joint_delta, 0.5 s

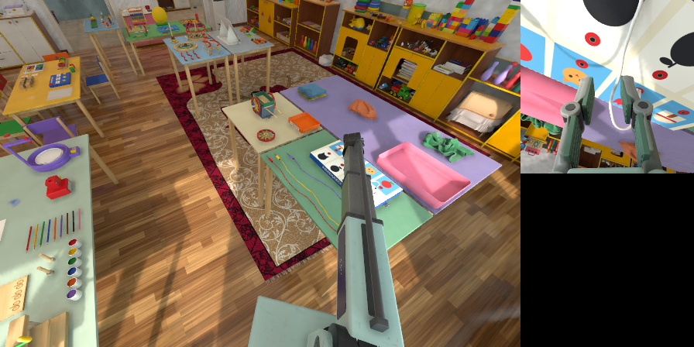R joints 4 81 180 166 -22 -65 21, 905 -138 122, 27 -35 -90, 35 90 -25, 28. Torso joints 696. Base. Camera 31 187 944, 64 15 -75, 22 -98 0

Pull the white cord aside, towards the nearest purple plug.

R516504492492520363276500 B500500500
